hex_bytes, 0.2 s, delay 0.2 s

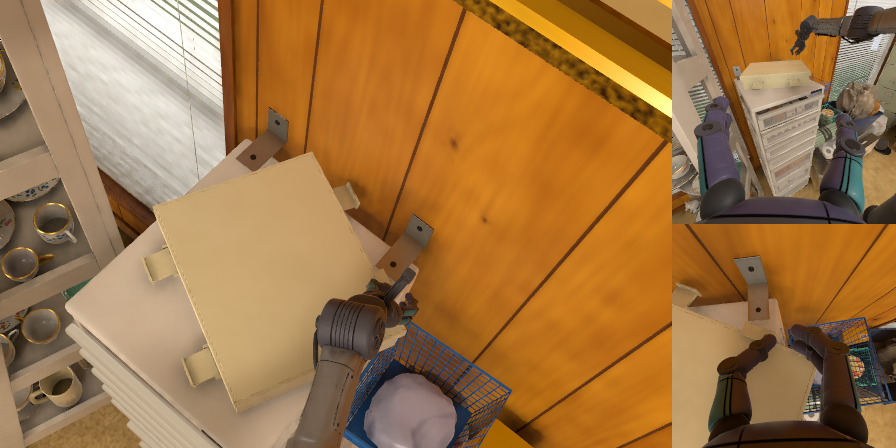R 174 927 378, 45 72 53, 77 0 -64, 12, tips 0 -12 96, 8 11 97, -8 12 97. L -466 871 178, 92 7 38, 37 14 -92, 83, tips 0 50 96, 8 -49 97, -8 -49 97. Camera 1032, 9 88 46, 100 -10 0

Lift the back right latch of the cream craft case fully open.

80280480B800800800DB0800800800800800800800800800800800800800800800000800800800800800800800800800
